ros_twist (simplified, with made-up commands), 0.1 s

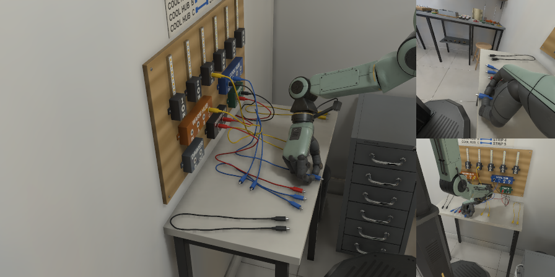R 277 151 0, -40 -6 -91, -6 100 -4, 0, tips 22 44 128, 24 69 130, 8 53 77, -14 50 69. Base. Camera -223 1052 780, 61 -59 -53, -72 -69 -6

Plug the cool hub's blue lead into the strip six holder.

twist: {linear: {x: 0.000, y: 0.000, z: 0.068}, angular: {x: 0.00, y: 0.00, z: 0.00}}
gripper: {position: 0.000}
thumb: {thumb_x: 0.002, thumb_y: 0.010, thumb_z: -0.006}
index: {index_x: -0.001, index_y: -0.014, index_z: -0.010}
middle: {middle_x: 0.000, middle_y: 0.000, middle_z: 0.000}
ring: {ring_x: 0.000, ring_y: 0.000, ring_z: 0.000}
cmd_vel: {linear: {x: 0.000, y: 0.000}, angular: {z: 0.00}}
